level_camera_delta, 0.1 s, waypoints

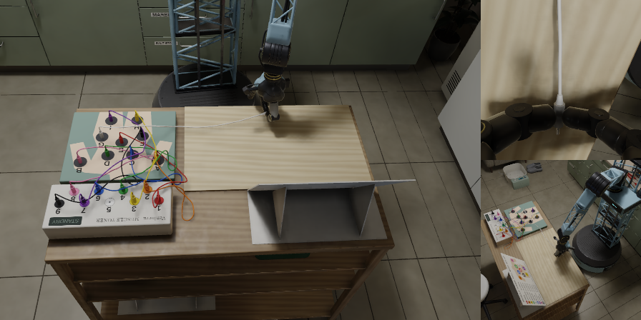R 163 1141 1080, 0 100 0, -28 0 96, 5, tips 0 -17 158, 30 102 173, 0 11 160, -30 111 169. Base. Camera 1970, 5 80 60, 100 -6 0

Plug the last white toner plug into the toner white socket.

R476489506500484500496t500503499i500499500m500496498r500500500 B500500501
